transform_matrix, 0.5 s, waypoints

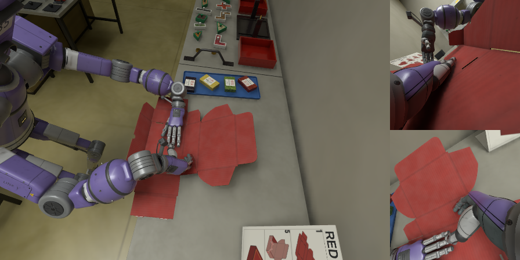R 680 -41 852, -4 83 -56, 80 -31 -51, 61, tips 15 8 124, 22 84 125, 4 85 125, -12 85 122. L 627 95 730, 7 -39 -92, -4 92 -39, 30, tips 55 -104 74, 27 -144 97, 4 -153 102, -18 -145 97. Base. Camera 739 -380 1528, -2 55 -83, 99 12 6
right matrix: 0.594 0.804 -0.035 0.680 0.467 -0.308 0.829 -0.041 0.655 -0.509 -0.558 0.852; gripper: 0.061; thumb: 0.015 0.008 0.124; index: 0.022 0.084 0.125; middle: 0.004 0.085 0.125; ring: -0.012 0.085 0.122
left matrix: -0.997 -0.043 0.069 0.627 -0.067 0.920 -0.386 0.095 -0.047 -0.389 -0.920 0.730; gripper: 0.030; thumb: 0.055 -0.104 0.074; index: 0.027 -0.144 0.097; middle: 0.004 -0.153 0.102; ring: -0.018 -0.145 0.097
base: 0.000 0.000 0.000

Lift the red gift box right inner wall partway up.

right matrix: 0.593 0.805 -0.034 0.672 0.467 -0.309 0.829 -0.117 0.656 -0.507 -0.559 0.877; gripper: 0.062; index: 0.021 0.085 0.125
left matrix: -0.997 -0.048 0.062 0.626 -0.066 0.939 -0.338 0.098 -0.042 -0.341 -0.939 0.720; gripper: 0.015; thumb: 0.056 -0.104 0.074; index: 0.027 -0.133 0.107; middle: 0.005 -0.144 0.112
